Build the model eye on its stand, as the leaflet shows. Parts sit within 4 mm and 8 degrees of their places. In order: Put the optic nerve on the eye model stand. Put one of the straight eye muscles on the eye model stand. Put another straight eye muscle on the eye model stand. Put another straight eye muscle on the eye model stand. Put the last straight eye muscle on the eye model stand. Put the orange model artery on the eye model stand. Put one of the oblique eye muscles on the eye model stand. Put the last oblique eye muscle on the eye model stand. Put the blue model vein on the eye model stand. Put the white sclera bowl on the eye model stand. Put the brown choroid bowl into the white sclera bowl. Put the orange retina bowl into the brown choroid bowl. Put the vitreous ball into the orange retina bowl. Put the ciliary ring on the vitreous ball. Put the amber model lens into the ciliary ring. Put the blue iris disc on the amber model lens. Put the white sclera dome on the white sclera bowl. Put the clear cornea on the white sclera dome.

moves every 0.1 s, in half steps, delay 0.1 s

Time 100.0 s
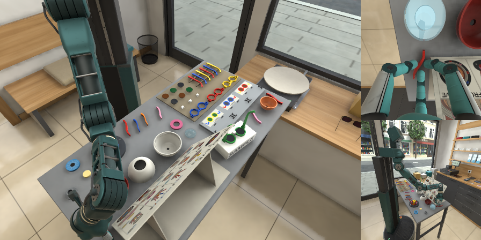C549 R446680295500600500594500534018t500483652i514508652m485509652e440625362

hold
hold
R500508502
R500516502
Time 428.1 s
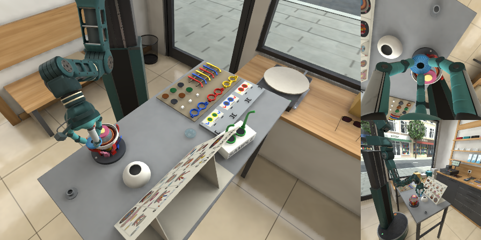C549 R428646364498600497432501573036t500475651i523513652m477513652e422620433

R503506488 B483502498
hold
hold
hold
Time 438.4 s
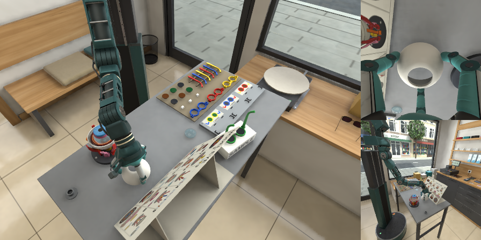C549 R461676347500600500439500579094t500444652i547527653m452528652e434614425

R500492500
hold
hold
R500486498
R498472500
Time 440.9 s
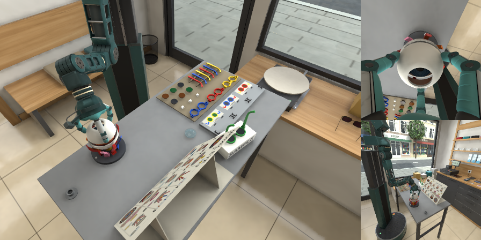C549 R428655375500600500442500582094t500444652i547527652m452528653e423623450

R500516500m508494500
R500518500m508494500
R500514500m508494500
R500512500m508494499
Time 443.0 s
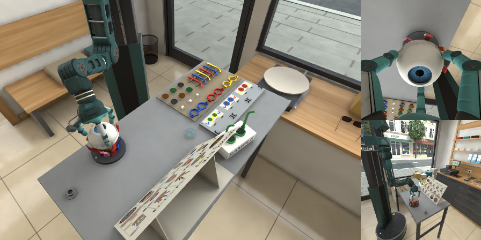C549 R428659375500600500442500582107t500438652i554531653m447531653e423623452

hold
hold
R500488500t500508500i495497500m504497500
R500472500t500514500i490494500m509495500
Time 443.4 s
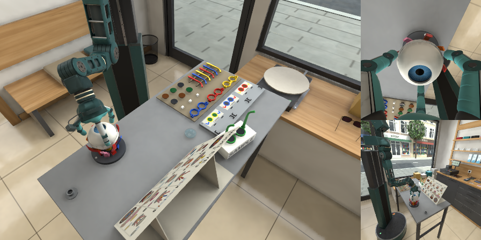C549 R428657375500600499442501582101t500442653i551530652m448530653e423623451

R500452498i490494500m510494500
R506440493499498496500i490494500m510494500
R528438467491492477500i490494500m510494500
R553446444481488463500t500503500i496497500m504498500
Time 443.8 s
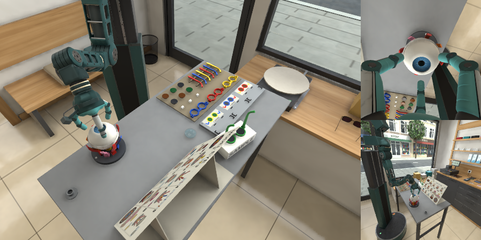C549 R432645370511599495440511579076t500452652i539522653m461523653e422622445

R584474451481486465500t500504500i496497500m504497500
R606506476487484477500t500505500m503498500
R616534505494484490500t500505500
R614548523500484500500i496497499m504497499
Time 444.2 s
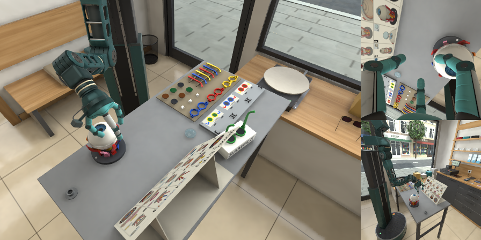C549 R455647366525596489434525571068t500457653i536521653m464521653e424622445

R609556534505482507500i499500500m501500500
R604558541508480512500
R602554547509476516500
R603546551507474516500
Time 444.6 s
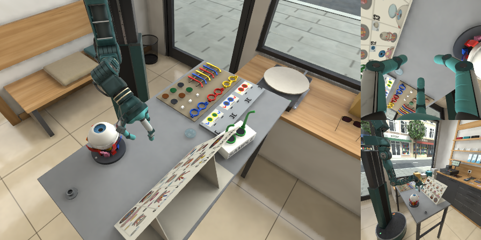C549 R474657374518598497423515562066t500458653i535520652m465520653e430622446

R605544555503472515500
R602544559501472515500
R600542559499474512500
R596542558500476510500
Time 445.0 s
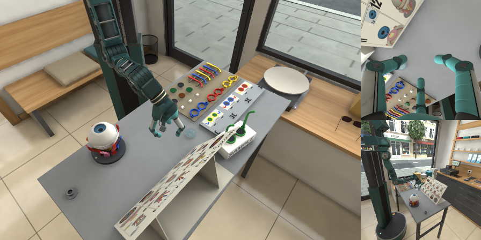C549 R499668388505600501410504543066t500458653i536521653m465520653e437621445

R589540554498478508500
R574538547497480505500
R552538534497486503500
R530536521500492502500
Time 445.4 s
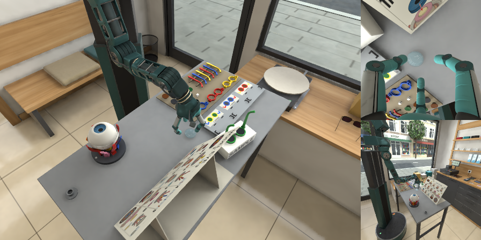C549 R513676397500600500405500531066t500458653i536521653m465520653e445619445

R512522509
hold
hold
R500500500
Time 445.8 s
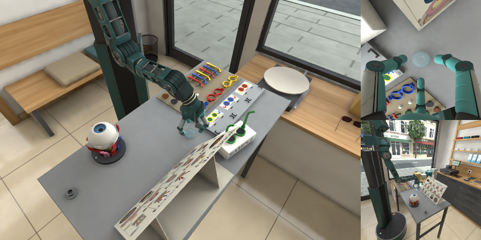C549 R513678397500600500405500531066t500458653i536521653m465520653e446619445

hold
R500502500
R498506500
R498516500
R498524502
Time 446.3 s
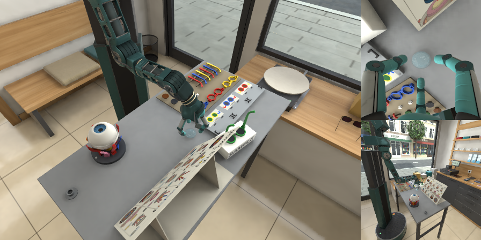C549 R513680397500600500405500531066t500458653i536521653m465520653e446619445

R500524500
R500522500
R500518500
R500514500
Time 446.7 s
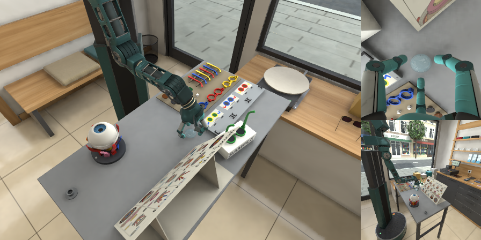C549 R513685398500600500405500531066t500458653i536521653m465520653e446619444

R500508500
R500506500
hold
hold
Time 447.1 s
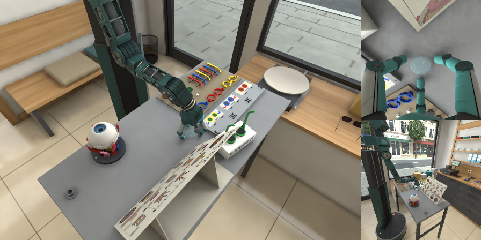C549 R513686398500600500405500531066t500458653i536521652m465520653e446619444

Rt500503500i498499500m503498500
Rt500505500i496497500m505497500
Rt500505500
Rt500505500i496497500m505497500
Rt500505500i496497500m505497500
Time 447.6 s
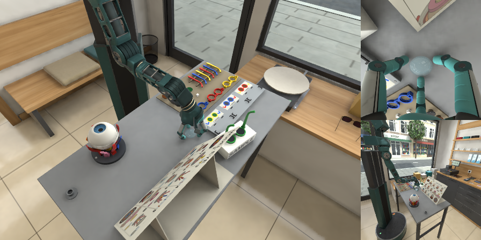C549 R513686398500600500405500531055t500464653i531518652m470518653e446619444

Rt500505500i496498500m505497500
Rt500505500i496498500m505497500
Rt500502499i498499499m503498499
Rt500505498i493496498m507496497
Rt500508497i489494496m511494495
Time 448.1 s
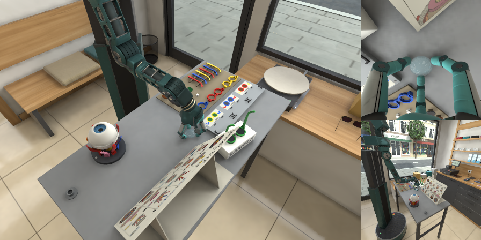C549 R513686398500600500405500531048t500468652i529517652m473516653e446619444

Rt500509497i488493496m512493495
Rm511494496
hold
hold
R500492500
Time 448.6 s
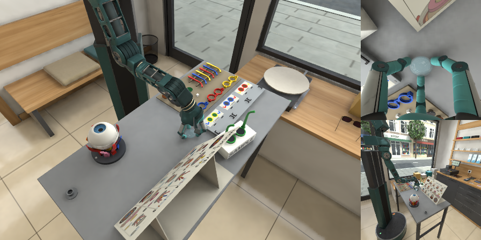C549 R513686398500600500405500531047t500468652i528516652m473515652e446619444

R500484500
R500476500
R500470500
R500462500
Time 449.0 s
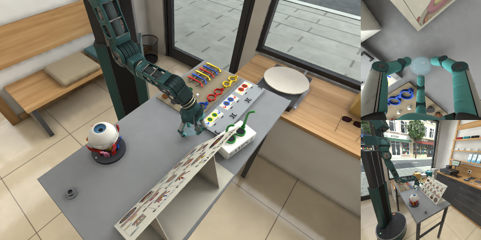C549 R513682398500600500405500531047t500468652i528516652m473515652e446619445

R500462500
R500476500
hold
hold
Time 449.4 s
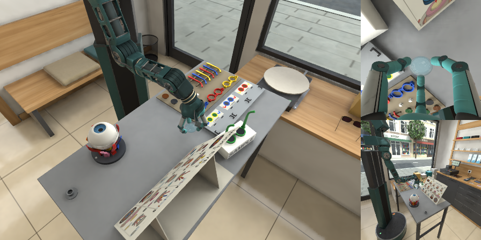C549 R513676398500600500405500531047t500468652i528516652m473515652e445619445

hold
R500488500
R496476499
R484466488500502500500
R466462478504508501500
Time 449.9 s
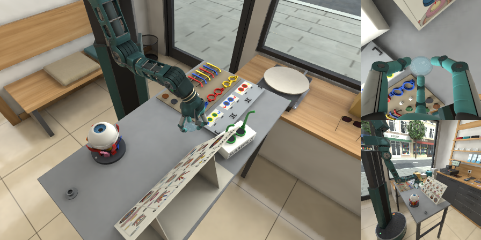C549 R513673397500600500405500531047t500468652i528516652m473515652e445619445

R446462466506512501500
R432468457506514501500
R424472453504516501500
R422470454502518500500
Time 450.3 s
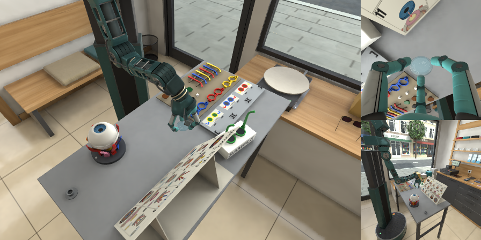C549 R499665388500600504409499541047t500468652i528516652m473515652e441619443

R420470456502518500500
R419470460502518502500
R418470464500518502500
R417470466498518502500
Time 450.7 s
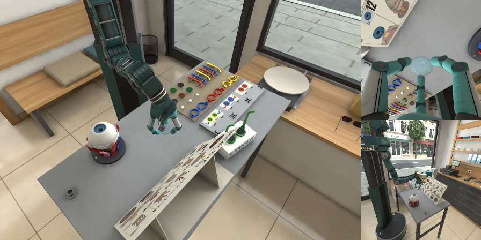C549 R481658379501600504415499553047t500468652i528516652m473515652e435620441

R417468470498518502500
R418466474498518502500
R417464478498518502500
R416464484496518501500
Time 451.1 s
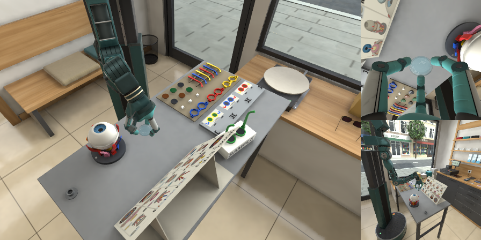C549 R465652374501600503422499563047t500468652i528516652m473515652e431620441

R412466489496518501500
R411470495496518501500
R409476503498520502500
R412482508500520502500
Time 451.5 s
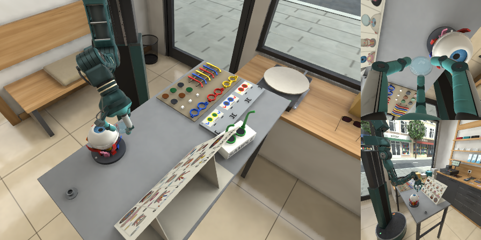C549 R444644372502600499433502574047t500468652i528516652m473515652e426621442

R420492511502518502500
R432504514501514504500
R455518511502510502500
R476524505502506502500
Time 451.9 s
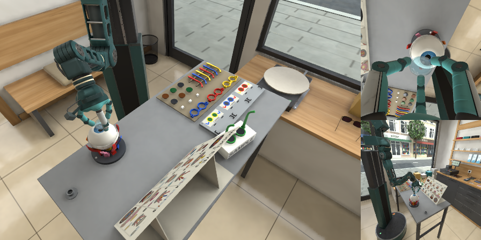C549 R429645375501600500441501581047t500468652i528516652m473515652e423622445

R491518502
hold
hold
hold
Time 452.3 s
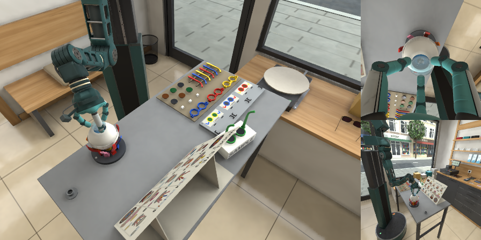C549 R428647375500600500442500582047t500468652i528516652m473515652e423622447

R500502500
R500506500
R500512500
R500514500
R500512500
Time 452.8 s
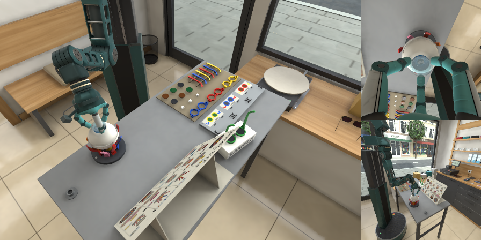C549 R428649375500600500442500582047t500468652i528516652m473515652e423622448

R500510500
R500508500
R500506500
hold
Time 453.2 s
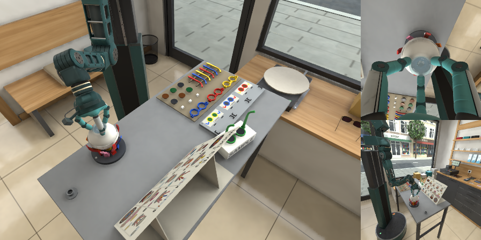C549 R428651375500600500442500582047t500468652i528516652m473515652e423622448

R500502500
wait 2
Rt500504499i494496498m505497499
R500500500t500499500i499500500m501500500
Ri501500500m499500500
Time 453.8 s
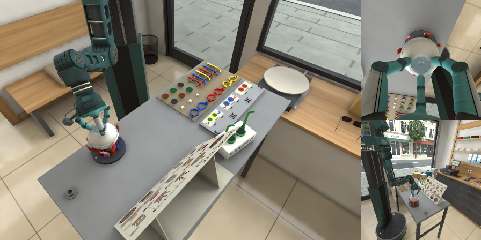C549 R428651375500600500442500582050t500467652i529517653m472516653e423622448

R500498500t500499500i501501500m499501500
R500496500t500498500i502501500m498501500
R500494500t500497500i502501500m498501500
R500492500t500495500i504502500m495503500
R500492500
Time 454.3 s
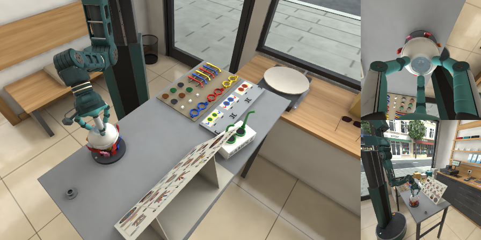C549 R428650375500600500442500582056t500463652i532518653m469518653e423622448

hold
R500498500
hold
hold
R500488500t500497500i502501500m498501500
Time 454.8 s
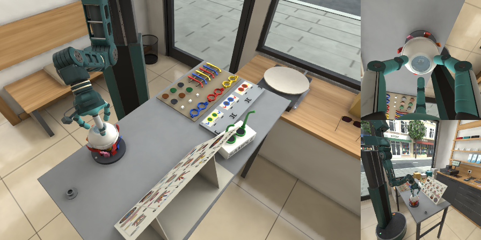C549 R428649375500600500442500582062t500461652i534520653m466519653e423622448

R500474500t500492500i507504500m493504500
R497458497t500487500i512507500m488507500
R487444495t500484500i515508500m485509500
R455436488498502498500t500487500i512507500m488507500
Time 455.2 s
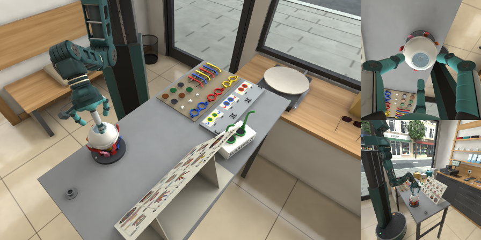C549 R426639374500600499442500582092t500445652i547527653m453527653e422621443

R427434480t500492500
R415442477498502500500
R422456481
R443482490
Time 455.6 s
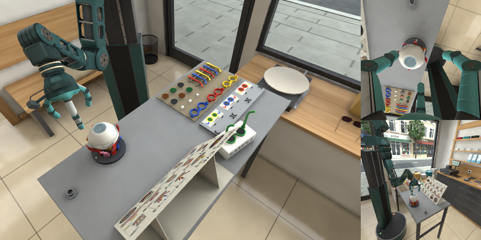C549 R409628370501600498443502582103t500440652i552530653m449530653e415617432

R466504497504498501500
R485508501
hold
hold
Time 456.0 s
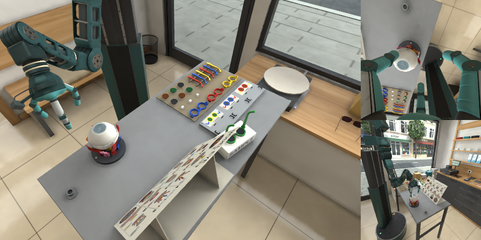C549 R406629370501600500443501582103t500440652i552530653m449530653e412616430

hold
hold
hold
hold
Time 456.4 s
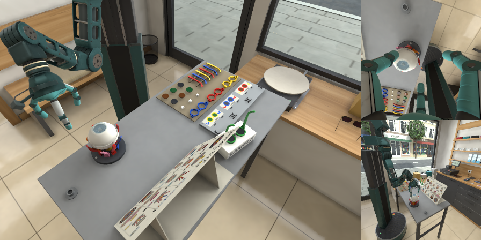C549 R406629370500600500443501582103t500440652i552530653m449530653e412616430

hold
hold
hold
hold
